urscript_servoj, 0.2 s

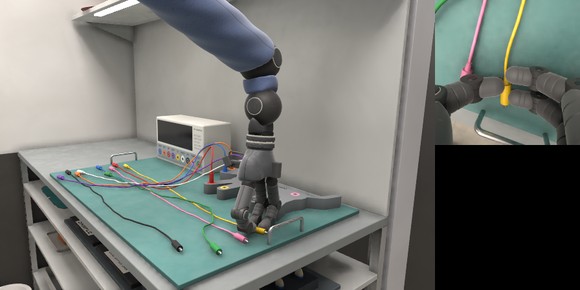R joints 82 -4 -118 50 -70 10 89, 879 83 905, -5 -10 -99, 52 85 -12, 2, tips 0 -15 158, 15 7 160, -15 12 160. Torso joints 932. Base. Camera 853 -629 1230, -7 98 -19, 100 7 0
servoj([1.4354, -0.0745, -2.0658, 0.8810, -1.2193, 0.1766, 1.5594])
rq_move(252)
set_thumb([0.000, -0.015, 0.158])
set_index([0.015, 0.007, 0.160])
set_middle([-0.015, 0.012, 0.160])
set_torso([0.932])
set_base([0.000, 0.000, 0.0000])

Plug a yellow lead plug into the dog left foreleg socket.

servoj([1.4351, -0.0747, -2.0659, 0.8800, -1.2189, 0.1768, 1.5587])
rq_move(255)
set_thumb([0.000, -0.003, 0.151])
set_index([0.015, -0.003, 0.154])
set_middle([-0.015, 0.001, 0.155])
set_base([0.000, 0.000, 0.0002])
